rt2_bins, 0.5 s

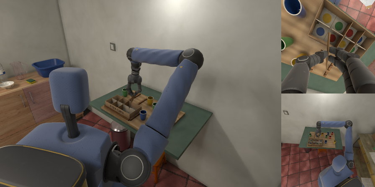R 769 -40 151, 1 8 -100, 1 100 8, 0, tips 0 -11 176, 15 9 178, -15 9 178. Camera -330 -344 803, 85 19 -49, 23 -97 2

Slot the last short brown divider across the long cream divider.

0 85 135 129 129 128 58 255 128 128 128 128 128 128 128 128 128
